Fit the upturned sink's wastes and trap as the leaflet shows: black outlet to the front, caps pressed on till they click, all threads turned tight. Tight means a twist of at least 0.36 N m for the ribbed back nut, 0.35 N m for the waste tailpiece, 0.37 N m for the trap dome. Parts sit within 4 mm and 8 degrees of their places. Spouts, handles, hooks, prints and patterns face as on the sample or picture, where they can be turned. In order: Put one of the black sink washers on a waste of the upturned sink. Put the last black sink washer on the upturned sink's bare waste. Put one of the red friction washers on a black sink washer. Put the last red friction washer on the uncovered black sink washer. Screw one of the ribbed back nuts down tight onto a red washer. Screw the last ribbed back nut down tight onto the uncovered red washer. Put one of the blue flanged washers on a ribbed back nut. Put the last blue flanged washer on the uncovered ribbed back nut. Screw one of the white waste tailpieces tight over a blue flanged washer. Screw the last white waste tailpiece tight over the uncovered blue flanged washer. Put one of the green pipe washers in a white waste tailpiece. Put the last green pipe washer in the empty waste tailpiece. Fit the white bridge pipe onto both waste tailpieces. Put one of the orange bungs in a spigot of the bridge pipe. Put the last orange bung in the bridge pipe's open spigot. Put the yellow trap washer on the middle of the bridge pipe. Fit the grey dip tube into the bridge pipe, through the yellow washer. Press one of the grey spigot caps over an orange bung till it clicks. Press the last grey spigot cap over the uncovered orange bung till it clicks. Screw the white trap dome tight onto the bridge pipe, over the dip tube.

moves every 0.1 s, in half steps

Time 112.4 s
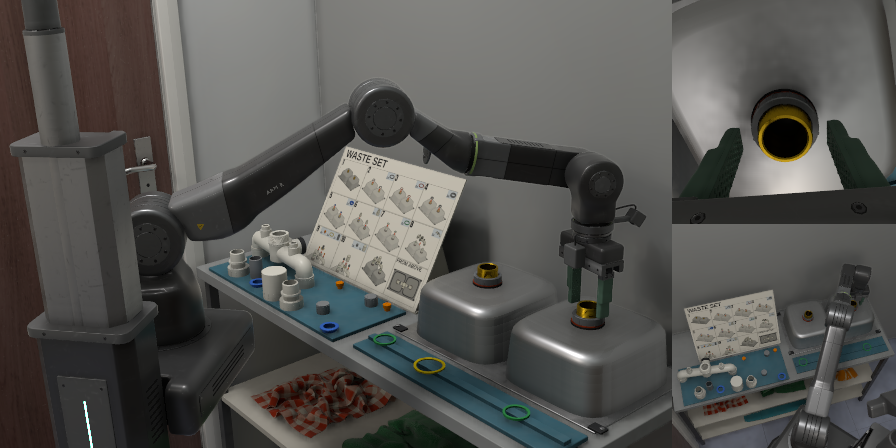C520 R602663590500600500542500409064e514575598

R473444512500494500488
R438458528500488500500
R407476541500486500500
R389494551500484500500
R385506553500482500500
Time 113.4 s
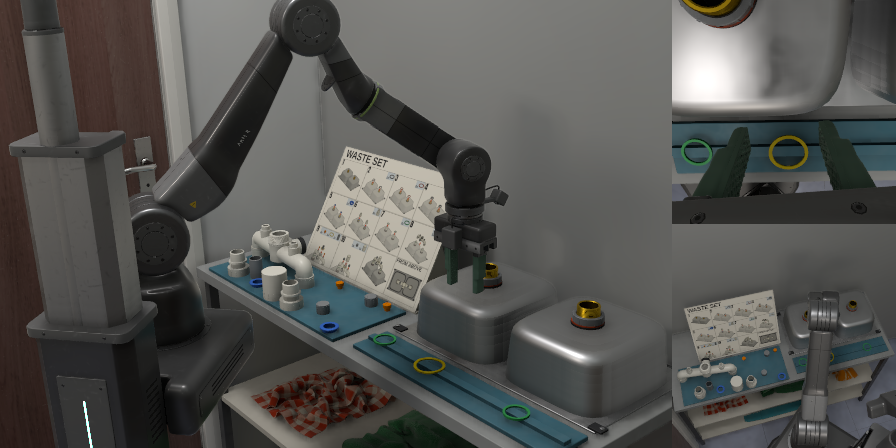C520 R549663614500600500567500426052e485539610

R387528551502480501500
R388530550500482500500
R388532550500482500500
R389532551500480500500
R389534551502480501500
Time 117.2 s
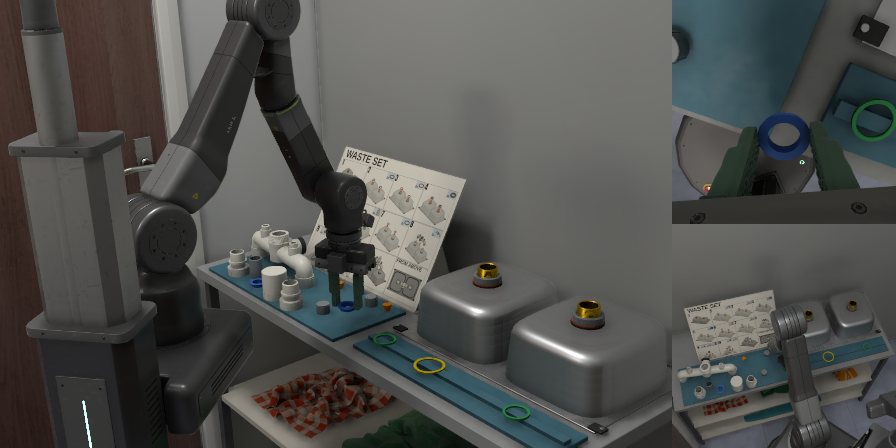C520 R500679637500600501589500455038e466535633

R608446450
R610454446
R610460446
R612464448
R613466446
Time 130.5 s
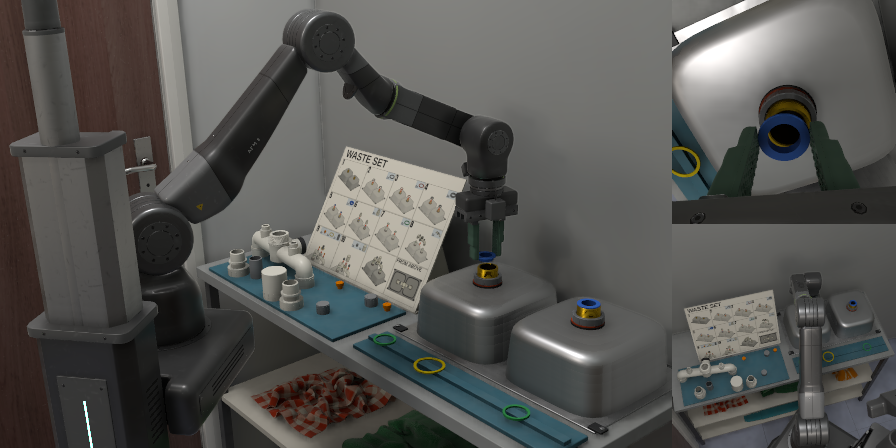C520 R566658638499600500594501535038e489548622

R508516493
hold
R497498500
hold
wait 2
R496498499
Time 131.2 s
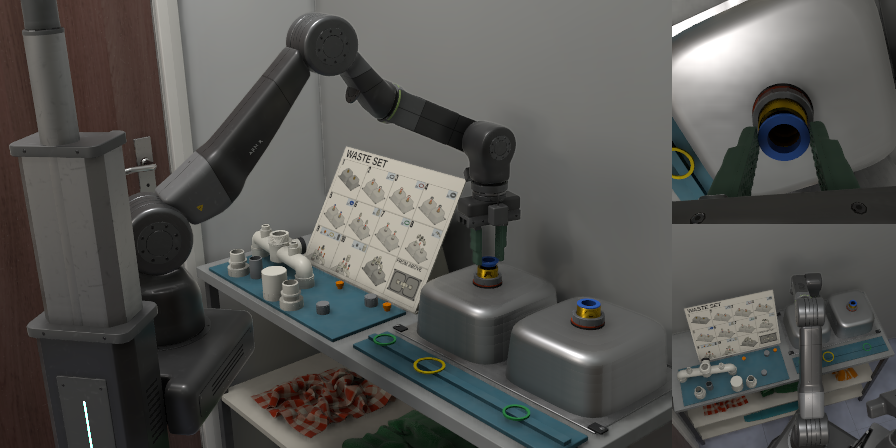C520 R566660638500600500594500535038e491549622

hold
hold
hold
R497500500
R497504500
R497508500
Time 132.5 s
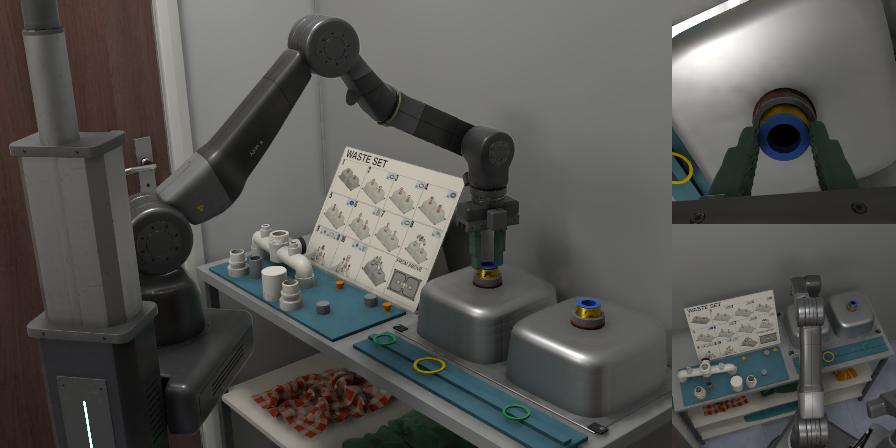C520 R566662638500600500594500535038e491550622

hold
hold
hold
hold
R493482502500490500500
R483462509500478500515
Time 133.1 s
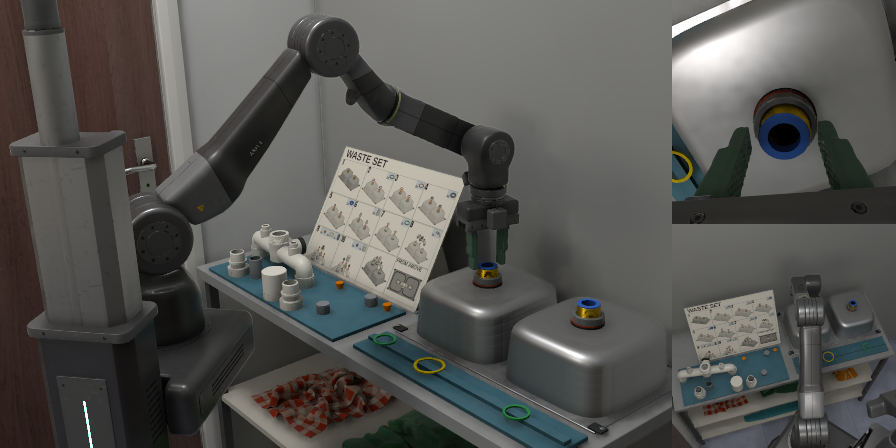C520 R566661638500600500593500538050e491550622

R455452526501458498500
R424456545500436500500
R406466559500424500500
R401480562500420500500
R401488562500418500500
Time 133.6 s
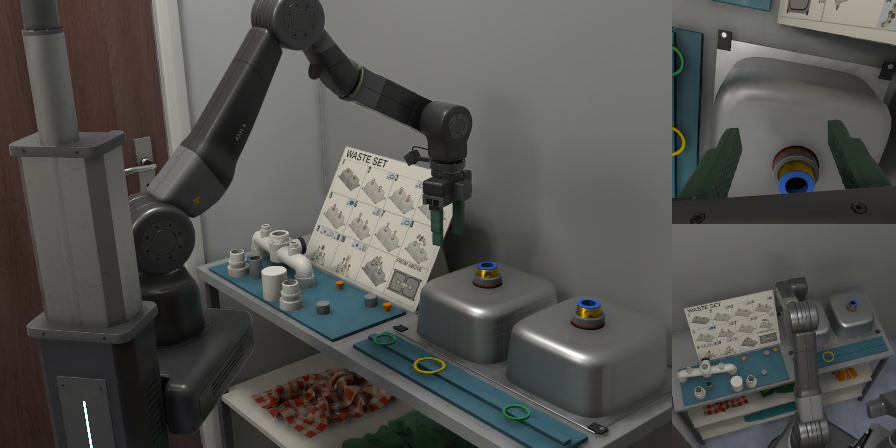C520 R546651651500600500555500584065e475538626

R402492561500418500500
R403494559500418500500
R405496560500418500500
R406498559500418503500
R407500557500418503500
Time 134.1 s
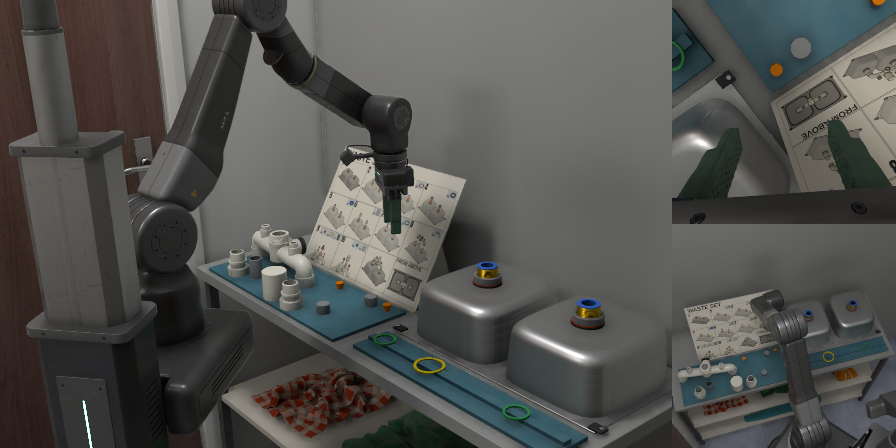C520 R519650668500600500478500598065e459531632

R407500557500418500500
R407502557500418500500
R409502556502418501500
R409504555502418501500
R409506555500418500500
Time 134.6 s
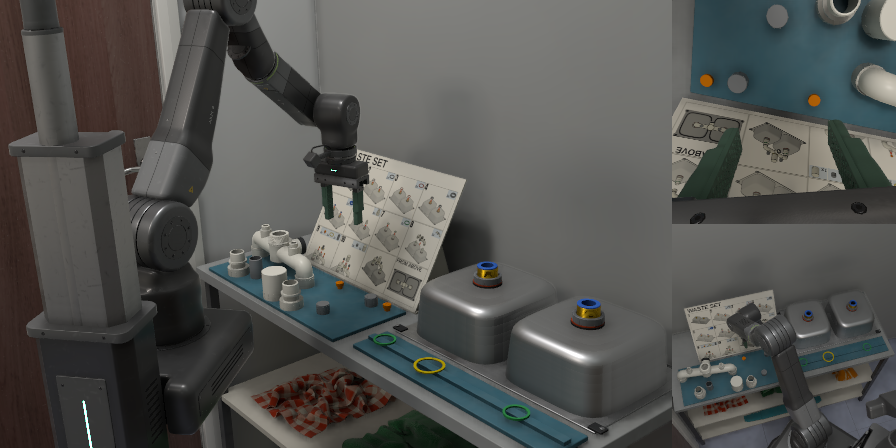C520 R494651685500600500415500552065e446529638

R410506557500418500500
R410508557502418501500
R407510557502418501500
R407512557500418500500
R407514557500418500500
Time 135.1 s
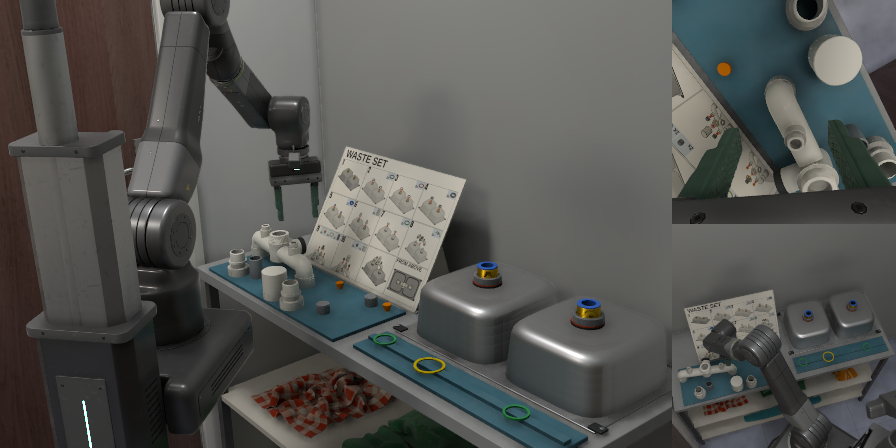C520 R468654701501600500403501475065e434530645

R407518557499418502500
R406522559500418503500
R406528559502418501500
R407536557502418501500
R415550553502420501500
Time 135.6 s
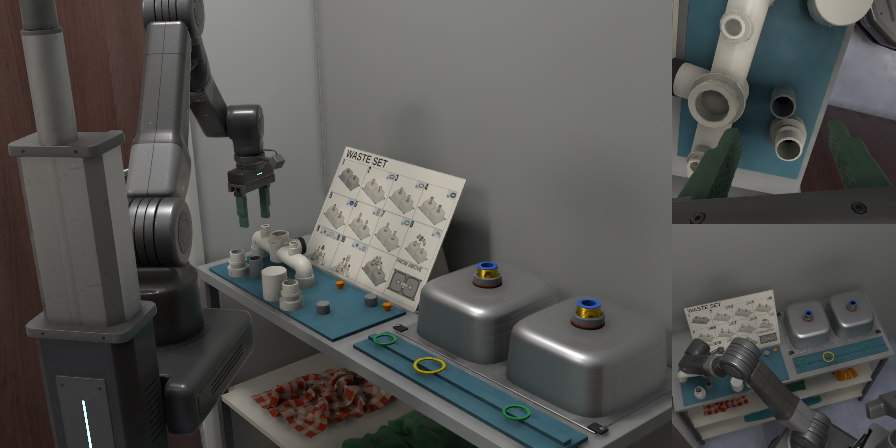C520 R442662718500600499450500413065e421537657

R426564546502426501500
R451560530500444500500
R477548513500462500500
R494528501502480501500
hold
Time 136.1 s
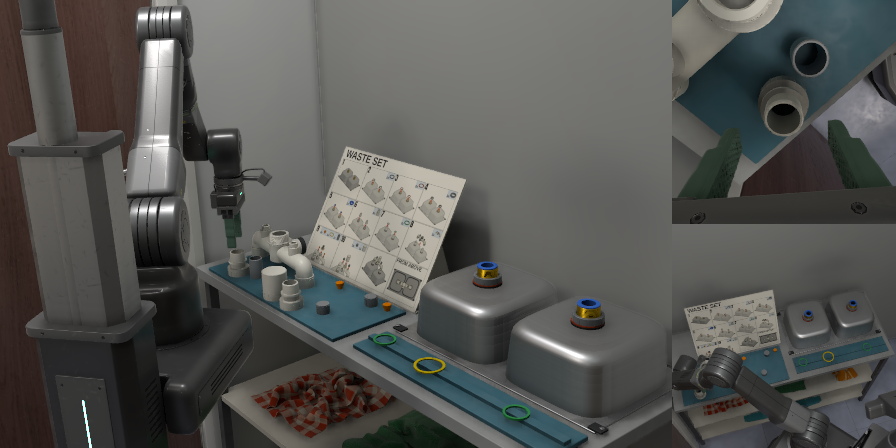C520 R431676725500600499496499400065e415547668

R501498498
hold
hold
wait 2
R502500497
hold
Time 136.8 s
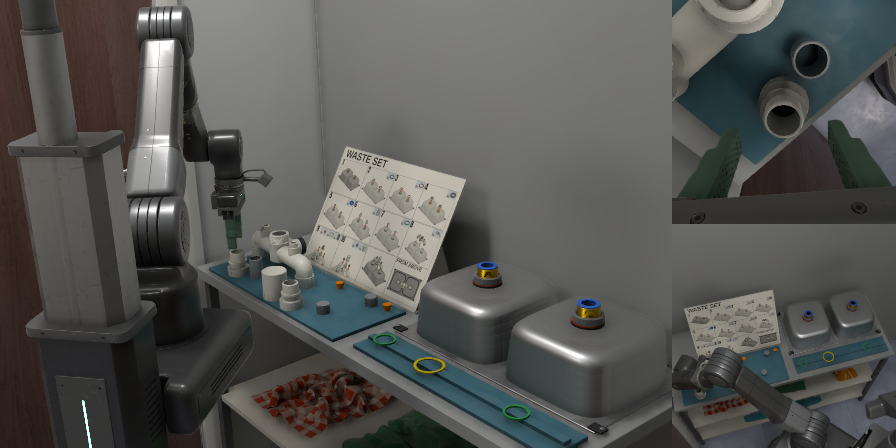C520 R431676725500600500495500400065e415547668

hold
hold
R502518497
R504538498
R504546498
R501542498
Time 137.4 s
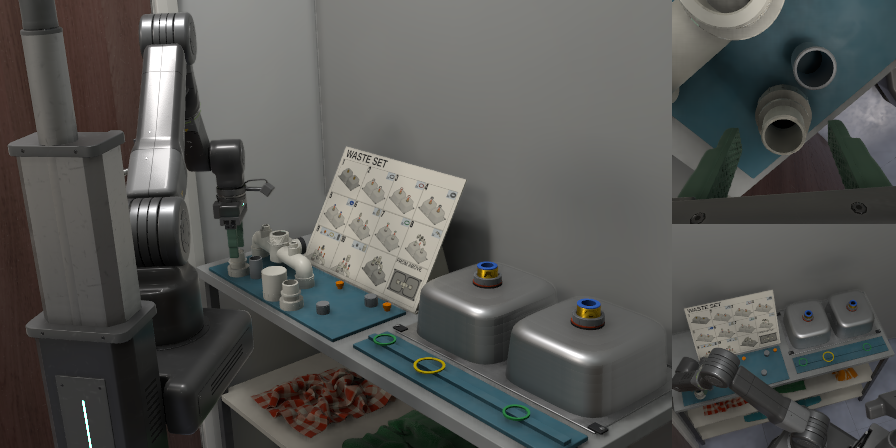C520 R432683725500600500495500400065e416551671

R500538497
R500536497
R501532498
R500528500
R500518497
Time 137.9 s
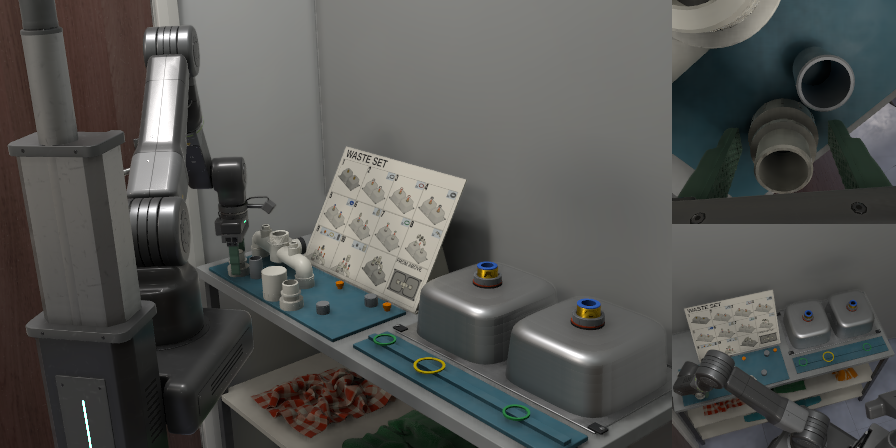C520 R432693725500600499495499400065e416557676

hold
R501498498
R500498500500500500477
hold
hold
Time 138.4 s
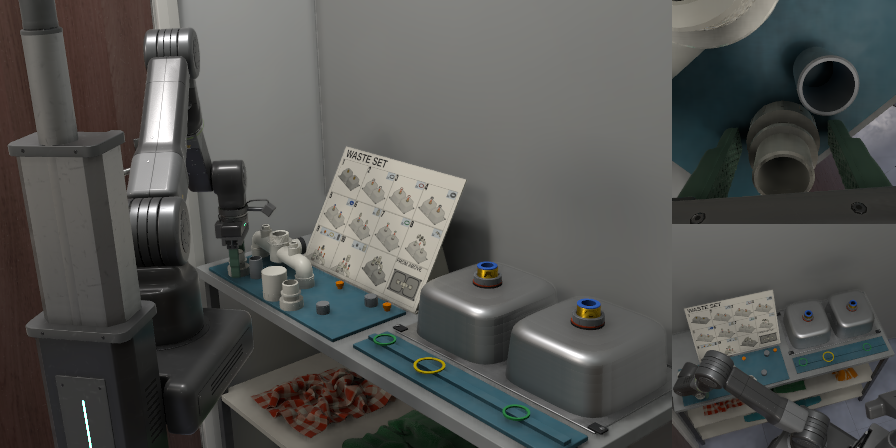C520 R432694725500600499495499400065e416558677

hold
hold
hold
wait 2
R501472498
R501444498500498500500
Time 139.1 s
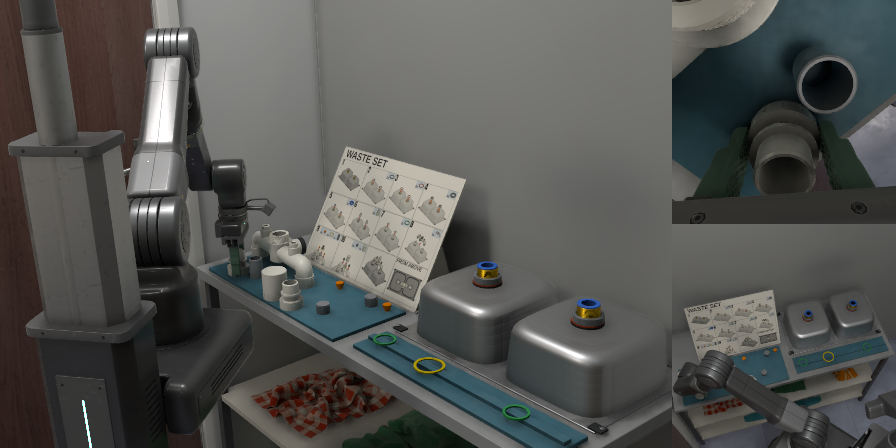C520 R432692725500600500495500400051e416556676

R502412497
R504388495500496500500
R506376492
R509374492500496500500
R515374491500496500500
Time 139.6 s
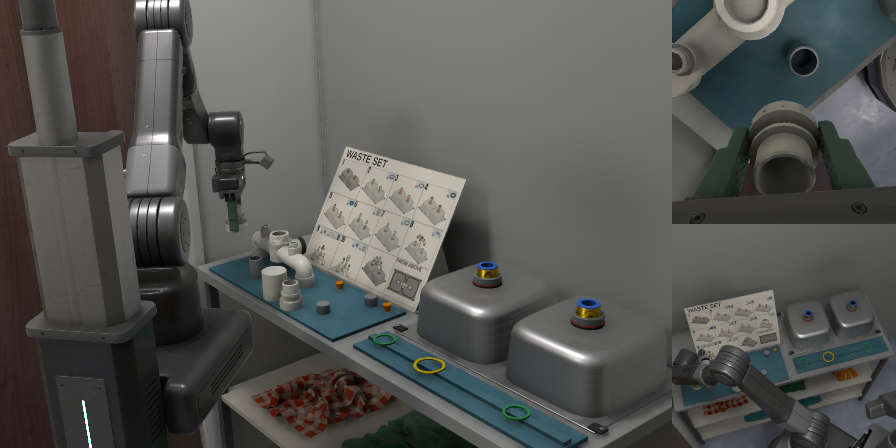C520 R433662724500600500499500400051e416539659

R518376486500496500500
R525378481500496500500
R532378479500496500500
R542386472500496500500
R551396467500496500500
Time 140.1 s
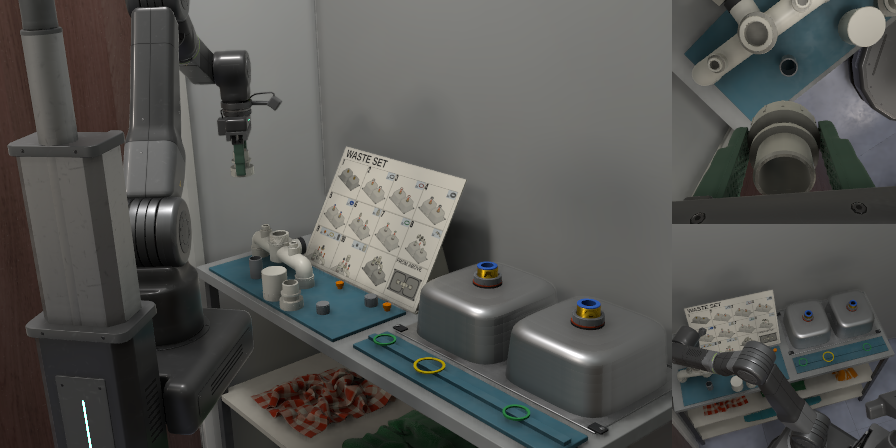C520 R441628719500600501503501400051e420525640

R562414460498496499500
R571434451498496499500
R585460442500496500500
R597482434500496500500
R603502430498496499500
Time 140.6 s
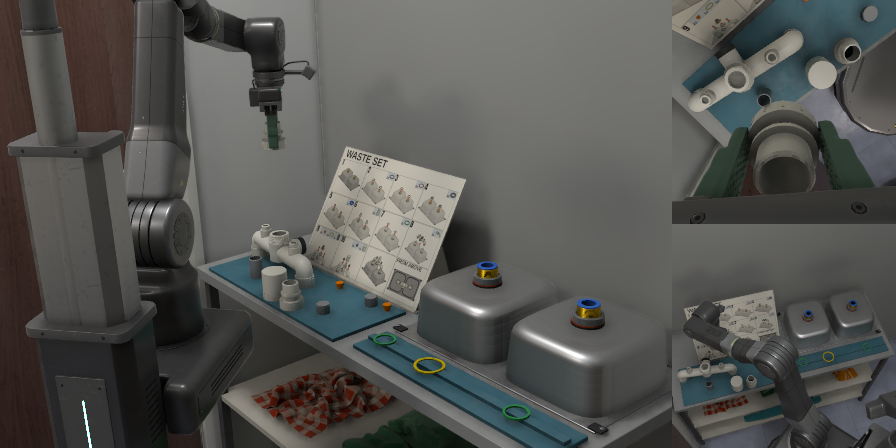C520 R463613705500600501506501400051e426520627

R603516430498496499500
R604524432500496500500
R604526432500496500500
R601530432498496499500
R600532433500496497500
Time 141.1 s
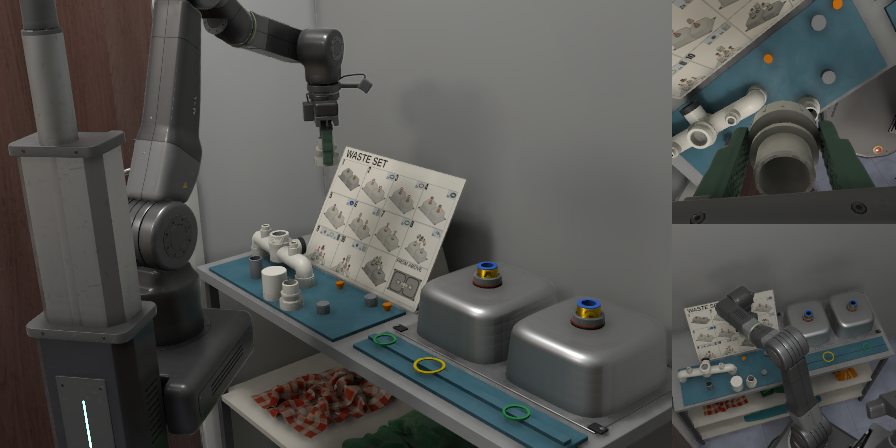C520 R492620686499600500510500401051e437520624

R600534433500496497500
R601538432501496498500
R600542433500496500500
R599542435498496499500
R598544437500494497500
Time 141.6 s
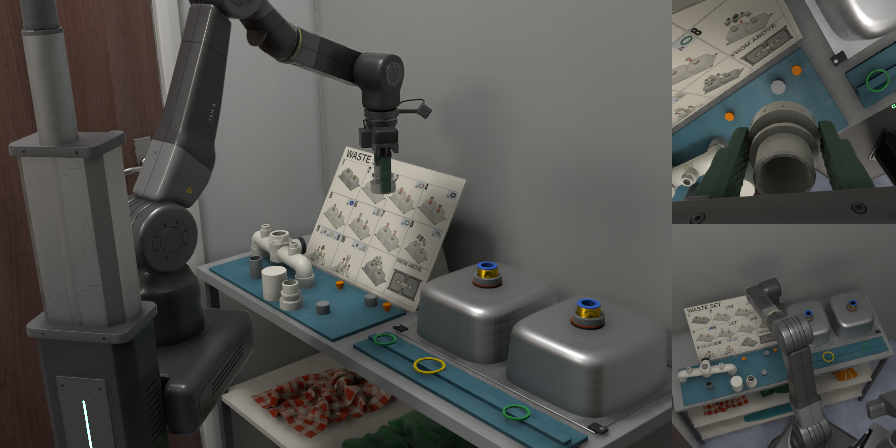C520 R520631668499600500514500401051e453525624

R596546435
R596548435498496499500
R595550437498496499500
R594550439501496498500
R592552437501496498500
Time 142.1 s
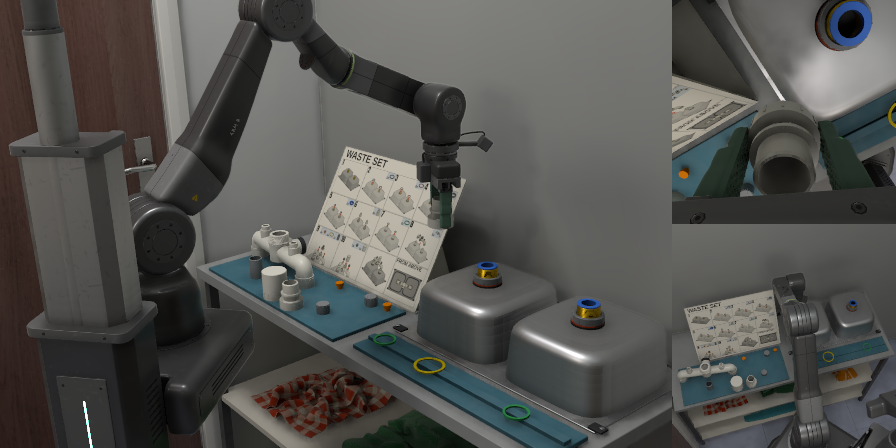C520 R548645650499600500519500402051e474536624

R588554439
R580552446498498499500
R554546463
R528536481501498498500
R509518492
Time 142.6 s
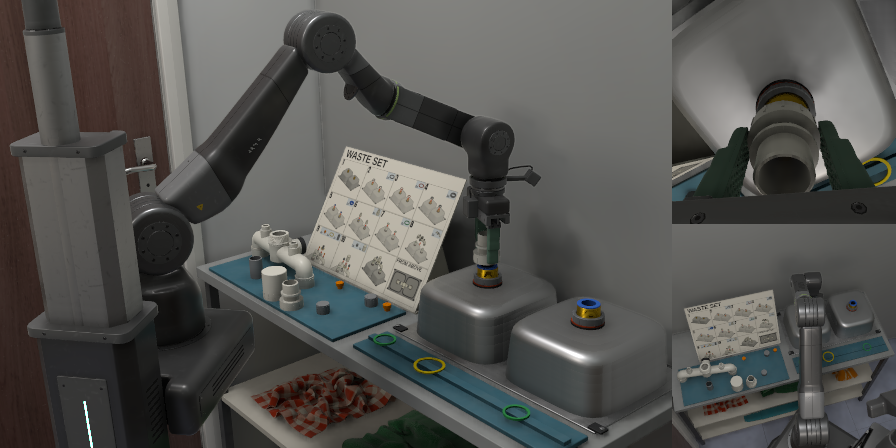C520 R566658638499600500521500402051e490549622

hold
hold
hold
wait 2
R496498502
hold
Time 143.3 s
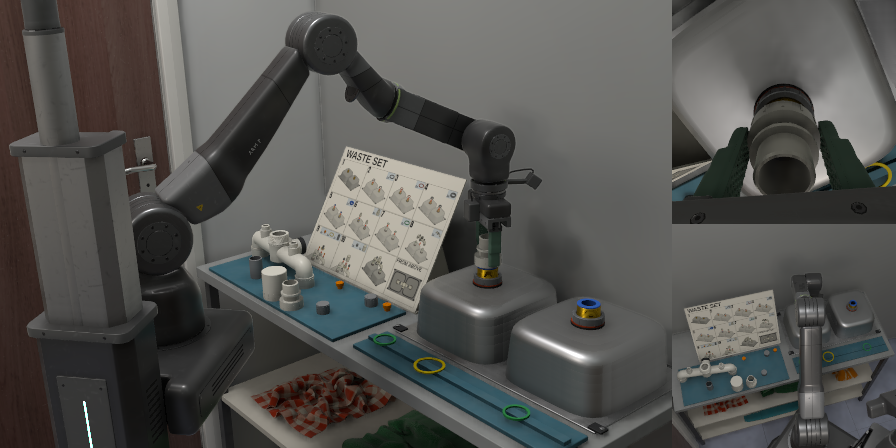C520 R566659638500600500521500402051e491549622

hold
hold
R497500498
R497504498
R498508499
R498510499
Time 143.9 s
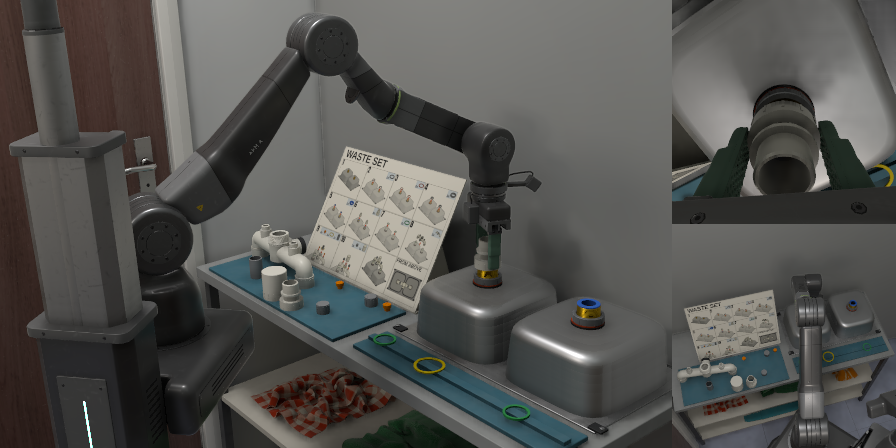C520 R566661638500600500521500402051e491549622

R497508498
R496504499
R496502499500500500500
hold
hold
R497500500500550500500
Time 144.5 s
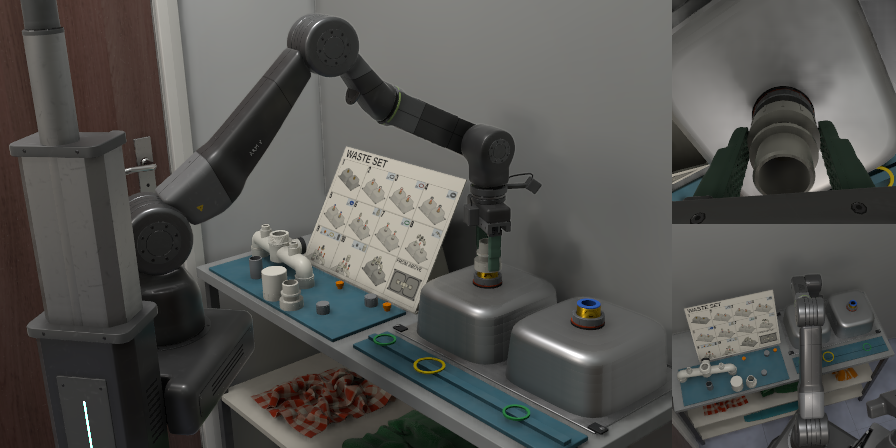C520 R566662638500600500516500401051e491550622

R497500500500600500500
R497500500500614500500
R497500500500616500500
R497500500500616500500
R497500500500616500500
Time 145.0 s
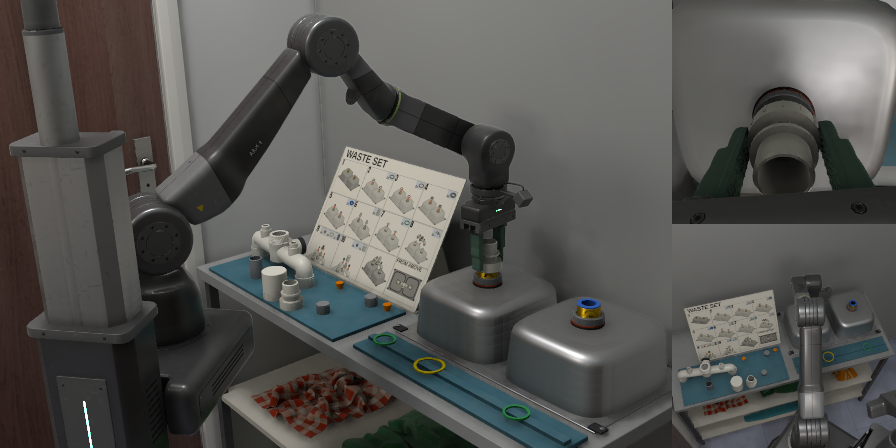C520 R566662638500600500419500441051e491550622

R497500500500616500500
R497500500500616500500
R497500500500616500500
R497500500500616500500
R497500500500616500500
